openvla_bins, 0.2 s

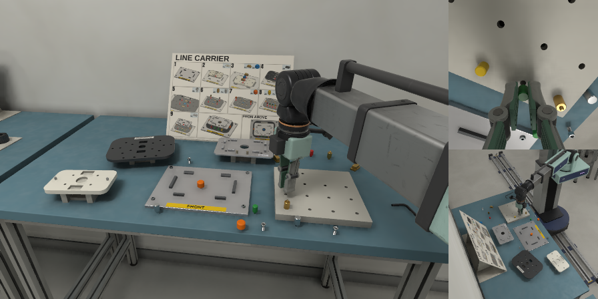R 146 80 670, 0 89 46, 36 43 -83, 10. Base. Camera 1279, 0 -89 -46

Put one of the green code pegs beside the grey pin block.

128 132 130 128 128 128 0 128 128 128
